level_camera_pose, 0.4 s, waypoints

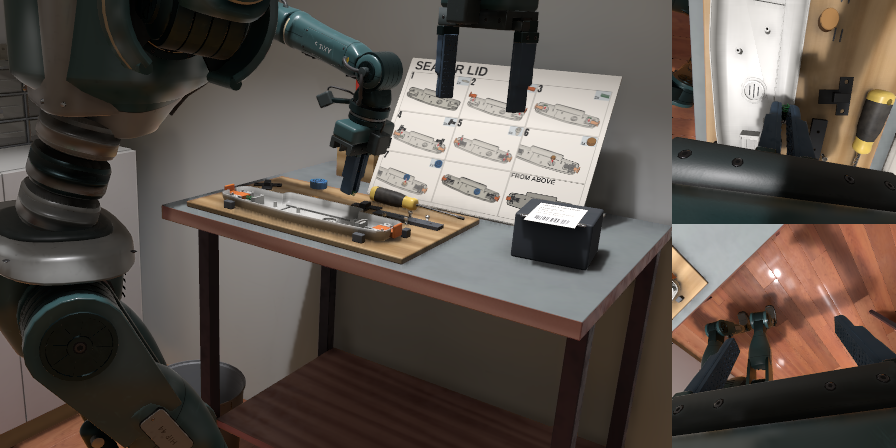R 167 96 828, 0 100 0, 51 0 -86, 110. L 38 310 1224, -18 97 15, 65 0 76, 8. Base. Camera 384, 1 30 95, 100 -4 0
R542524457500600500551500414110 L510577556482597515565500576008 B500500500

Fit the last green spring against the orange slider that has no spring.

L517582539478596516558500582008 B501500500
